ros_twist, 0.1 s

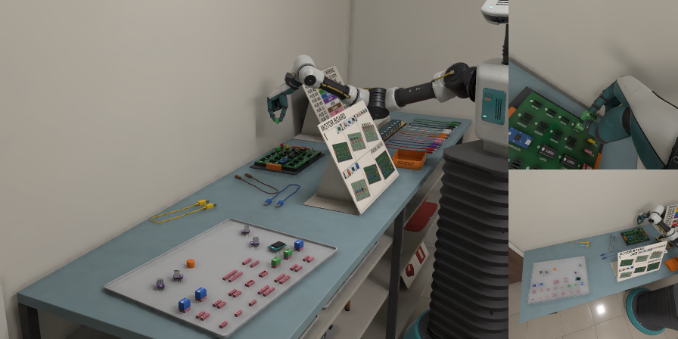R 461 -677 167, 1 6 -100, 52 -85 -5, 2, tips 15 35 124, 16 59 125, 7 45 62, -10 42 56, -22 42 51. Base. Camera 1733 1232 722, -49 -81 -31, -85 52 0

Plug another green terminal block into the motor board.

twist: {linear: {x: 0.026, y: -0.019, z: -0.206}, angular: {x: -0.13, y: -0.03, z: -0.05}}
gripper: {position: 0.000}
thumb: {thumb_x: 0.000, thumb_y: 0.000, thumb_z: 0.000}
index: {index_x: 0.000, index_y: 0.000, index_z: 0.000}
middle: {middle_x: 0.000, middle_y: 0.000, middle_z: 0.000}
ring: {ring_x: 0.000, ring_y: 0.000, ring_z: 0.000}
little: {little_x: 0.000, little_y: 0.000, little_z: 0.000}
cmd_vel: {linear: {x: 0.000, y: 0.000}, angular: {z: 0.00}}
